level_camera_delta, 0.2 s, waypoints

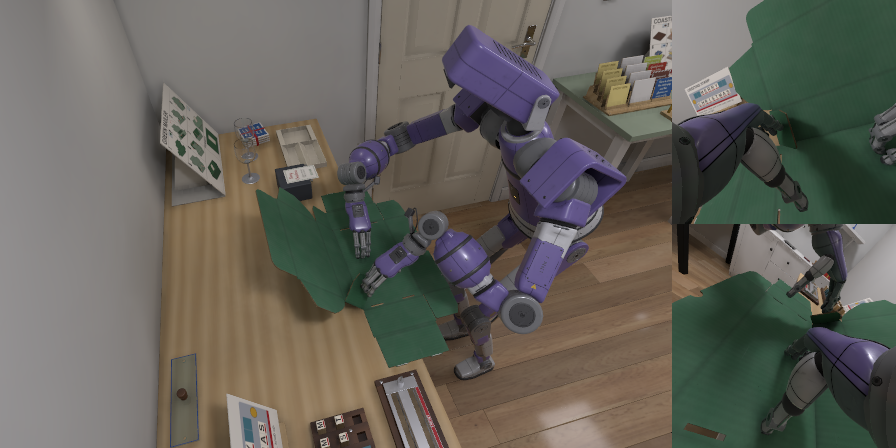R 61 1005 913, -1 100 -3, 17 -3 -98, 96, tips 14 -12 122, 21 105 125, 4 106 125, -13 107 122. L 107 950 723, -14 99 9, 84 7 53, 96, tips 15 12 123, 21 -106 124, 5 -106 125, -12 -107 121. Base. Camera 1820, -2 71 70, 100 2 0

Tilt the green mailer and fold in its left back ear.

R501516502504499499492t496505501i500502499m499500502r500500500 L484520508488514502500t500500500i500501501r500500500 B500500500
